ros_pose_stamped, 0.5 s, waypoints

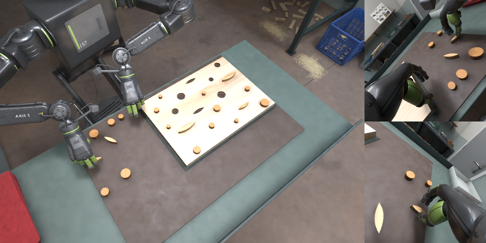R 425 -319 57, 4 -1 -100, 93 -36 4, 26, tips 15 27 125, 24 67 125, 6 67 125, -10 40 66, -21 39 60. L 385 -72 82, 5 -2 -100, -87 50 -5, 40, tips 15 -19 125, 23 -74 125, 6 -74 125, -10 -40 66, -22 -39 60. Base. Camera 921 -352 937, -34 38 -86, 74 67 0
right_pose: {position: {x: 0.4254, y: -0.3191, z: 0.0566}, orientation: {x: 0.824, y: 0.567, z: 0.012, w: 0.014}}
right_gripper: {position: 0.0257}
right_thumb: {thumb_x: 0.0149, thumb_y: 0.0265, thumb_z: 0.1246}
right_index: {index_x: 0.0235, index_y: 0.0673, index_z: 0.1254}
right_middle: {middle_x: 0.0063, middle_y: 0.0672, middle_z: 0.1251}
right_ring: {ring_x: -0.0095, ring_y: 0.0402, ring_z: 0.0659}
right_little: {little_x: -0.0211, little_y: 0.0391, little_z: 0.0598}
left_pose: {position: {x: 0.3853, y: -0.0720, z: 0.0821}, orientation: {x: -0.502, y: 0.865, z: -0.023, w: 0.015}}
left_gripper: {position: 0.0400}
left_thumb: {thumb_x: 0.0148, thumb_y: -0.0192, thumb_z: 0.1247}
left_index: {index_x: 0.0233, index_y: -0.0742, index_z: 0.1253}
left_middle: {middle_x: 0.0063, middle_y: -0.0743, middle_z: 0.1254}
left_ring: {ring_x: -0.0101, ring_y: -0.0400, ring_z: 0.0659}
left_little: {little_x: -0.0217, little_y: -0.0386, little_z: 0.0596}
base: {forward: 0.0000, left: 0.0000, turn_left: 0.000}

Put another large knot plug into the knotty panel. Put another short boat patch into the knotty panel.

right_pose: {position: {x: 0.4249, y: -0.3193, z: 0.0567}, orientation: {x: 0.823, y: 0.567, z: 0.012, w: 0.014}}
right_gripper: {position: 0.0259}
right_thumb: {thumb_x: 0.0147, thumb_y: 0.0266, thumb_z: 0.1246}
right_index: {index_x: 0.0233, index_y: 0.0676, index_z: 0.1254}
right_middle: {middle_x: 0.0063, middle_y: 0.0671, middle_z: 0.1251}
right_ring: {ring_x: -0.0095, ring_y: 0.0402, ring_z: 0.0660}
right_little: {little_x: -0.0208, little_y: 0.0391, little_z: 0.0599}
left_pose: {position: {x: 0.3347, y: -0.1577, z: 0.0729}, orientation: {x: -0.436, y: 0.900, z: -0.016, w: 0.010}}
left_thumb: {thumb_x: 0.0155, thumb_y: -0.0196, thumb_z: 0.1247}
left_index: {index_x: 0.0233, index_y: -0.0743, index_z: 0.1252}
left_middle: {middle_x: 0.0062, middle_y: -0.0744, middle_z: 0.1253}
left_ring: {ring_x: -0.0101, ring_y: -0.0399, ring_z: 0.0660}
left_little: {little_x: -0.0215, little_y: -0.0387, little_z: 0.0597}
base: {forward: 0.0001, left: 0.0001, turn_left: 0.000}
